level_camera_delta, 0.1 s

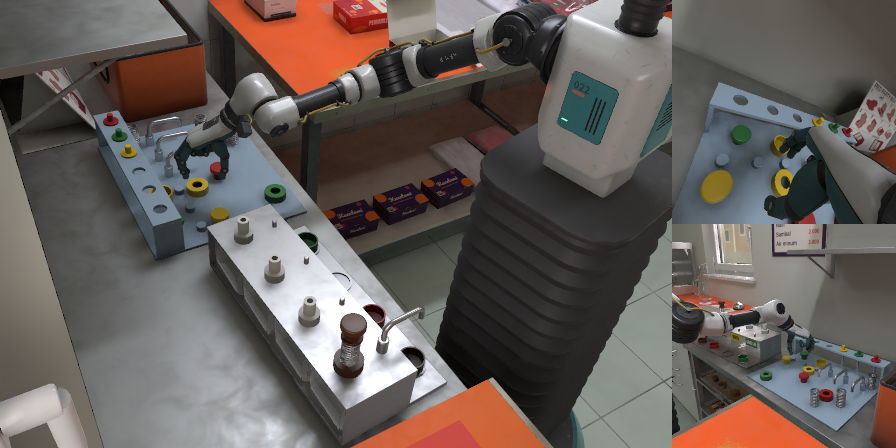R -229 937 1195, -6 100 -6, -100 -6 -5, 63, tips 15 8 124, 24 85 125, 6 86 125, -10 40 66, -21 39 59. Base. Camera 1834, 5 67 74, 100 -7 0

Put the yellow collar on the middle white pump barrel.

R494507512501520499501t500500500i500500500m500500500r500500500l500500499 B500500500
